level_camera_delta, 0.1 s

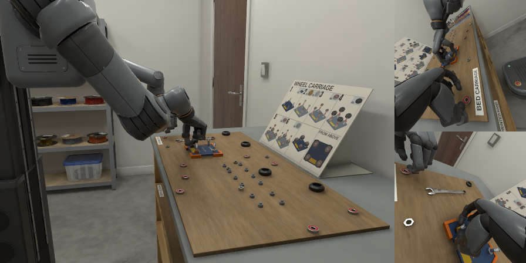R -15 317 1091, 0 100 1, 63 -1 78, 2, tips 16 32 108, 25 57 109, 6 45 64, -14 43 57. L -140 308 1268, 0 100 0, -63 0 78, 15, tips 17 -25 107, 26 -67 109, 6 -44 74, -13 -41 66. Base. Camera 1243, 0 23 97, 100 0 0

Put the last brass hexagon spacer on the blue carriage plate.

R500503500500500500503t500497500i500501500m500500500r500500500 L500500500500500500501t500500500i500500500m500500500r500500500 B500500500
